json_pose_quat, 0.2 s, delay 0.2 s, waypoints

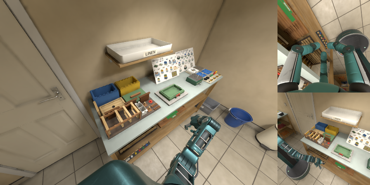R 602 127 875, -1 16 -99, -86 -50 -7, 23, tips 0 -20 152, 17 10 152, -17 10 152. Base. Head 55 42. Camera 78 69 1562, 43 61 -67, 82 -57 0
{"arm": {"position": [0.602, 0.127, 0.875], "rotation": [0.064, -0.865, 0.496, 0.046], "gripper": 0.023, "thumb": [0.000, -0.020, 0.152], "index": [0.017, 0.010, 0.152], "middle": [-0.017, 0.010, 0.152]}, "base": [0.000, 0.000, 0.000], "head": [0.959, 0.732]}

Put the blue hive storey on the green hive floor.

{"arm": {"position": [0.602, 0.127, 0.835], "rotation": [0.061, -0.864, 0.498, 0.049], "thumb": [0.000, -0.020, 0.153], "index": [0.018, 0.010, 0.152]}, "head": [0.949, 0.737]}
